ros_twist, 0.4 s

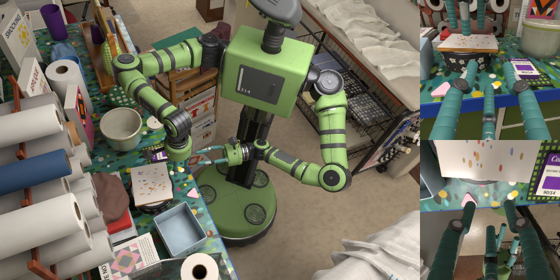R 452 -158 1128, 1 -2 -100, -29 -96 2, 44. L 367 -110 1076, 57 -82 0, -71 -49 50, 40. Camera 949 100 2055, -56 -17 -81, -37 93 6

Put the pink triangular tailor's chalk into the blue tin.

right_twist: {linear: {x: 0.035, y: 0.116, z: -0.122}, angular: {x: 0.03, y: 0.04, z: 0.00}}
right_gripper: {position: 0.044}
left_twist: {linear: {x: -0.058, y: 0.081, z: 0.004}, angular: {x: 0.00, y: 0.00, z: 0.00}}
left_gripper: {position: 0.040}
